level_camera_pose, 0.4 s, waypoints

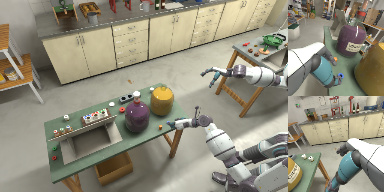R 526 971 1080, -64 76 -14, -22 -1 98, 119, tips 21 -14 152, 30 130 154, 6 130 155. L 233 1110 758, -36 71 61, 86 0 51, 24, tips 21 -27 153, 22 -89 154, 9 -54 93. Base. Camera 1185, 1 74 68, 100 -1 0
R632743520436576486478499598119t500500500i500500500m500500500 L558778440464571561586500551024t500500500i500500500m500500500 B500500500

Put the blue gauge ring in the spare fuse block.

R631743520 L557784444461571559583501555025m500499501
